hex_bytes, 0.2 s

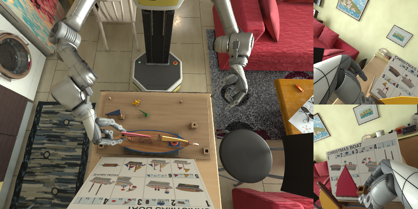R -124 591 89, 79 61 -6, -10 4 -99, 4, tips 16 36 134, 17 64 135, 7 48 68, -11 46 60. L 246 583 220, -70 44 -56, -63 0 78, 28, tips 14 -20 134, 17 -81 136, 7 -47 80, -11 -43 71. Base. Camera 1767, 0 94 33, 100 0 0

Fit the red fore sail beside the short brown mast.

755801888800800800FFF800800800800800800800800800800800800800800800800800800BB5800800800800800800800800800800800800800800800
